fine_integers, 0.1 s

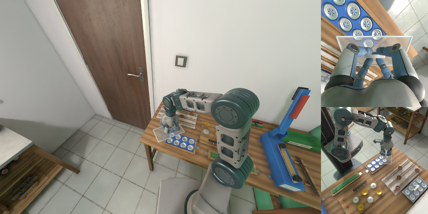R 447 180 95, 0 0 -100, 24 97 0, 21, tips 0 -20 156, 20 0 156, 0 19 156, -20 0 156. Base. Camera 21 175 717, 71 11 -70, 15 -99 0
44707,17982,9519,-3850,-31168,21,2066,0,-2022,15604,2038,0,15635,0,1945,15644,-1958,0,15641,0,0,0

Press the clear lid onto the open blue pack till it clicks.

43900,15947,9510,-6284,-30768,20,570,0,-1271,15330,765,0,15050,0,774,15064,-798,0,15069,16,0,-5
